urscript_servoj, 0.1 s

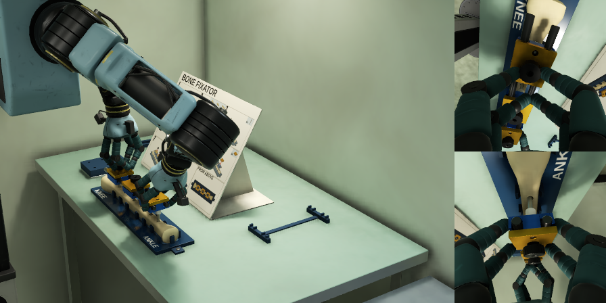R joints 45 47 -93 112 -112 38 61, 303 -26 90, -6 59 -80, -100 -1 7, 48, tips 18 -31 131, 19 34 131, -19 28 131, -19 -28 131. L joints 49 55 -92 127 -131 73 94, 300 150 112, 2 -7 -100, 96 29 0, 20, tips 19 18 131, 19 -18 131, -19 -6 127, -19 7 127. Torso joints 908. Base. Camera -315 -1367 795, 48 79 -37, 85 -52 0
servoj([0.7897, 0.8238, -1.6280, 1.9472, -1.9501, 0.6580, 1.0609]) # right
rq_move(145) # right
set_thumb([0.018, -0.031, 0.131]) # right
set_index([0.019, 0.034, 0.131]) # right
set_middle([-0.019, 0.028, 0.131]) # right
set_ring([-0.019, -0.028, 0.131]) # right
servoj([0.8557, 0.9672, -1.6008, 2.2175, -2.2912, 1.2662, 1.6346]) # left
rq_move(210) # left
set_thumb([0.019, 0.018, 0.131]) # left
set_index([0.019, -0.018, 0.131]) # left
set_middle([-0.019, -0.006, 0.127]) # left
set_ring([-0.019, 0.007, 0.127]) # left
set_torso([0.908])
set_base([0.000, 0.000, 0.0000])

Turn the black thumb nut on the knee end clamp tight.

servoj([0.7885, 0.8214, -1.6287, 1.9438, -1.9532, 0.6571, 1.0616]) # right
rq_move(179) # right
set_thumb([0.018, -0.027, 0.131]) # right
set_index([0.018, 0.028, 0.131]) # right
set_middle([-0.020, 0.028, 0.132]) # right
set_ring([-0.019, -0.026, 0.130]) # right
servoj([0.9459, 0.9632, -1.6980, 2.2155, -2.2222, 1.2371, 1.0145]) # left
rq_move(244) # left
set_thumb([0.019, 0.010, 0.129]) # left
set_index([0.019, -0.006, 0.127]) # left
set_middle([-0.019, -0.007, 0.128]) # left
set_ring([-0.019, 0.008, 0.128]) # left
set_base([0.000, 0.000, 0.0001])
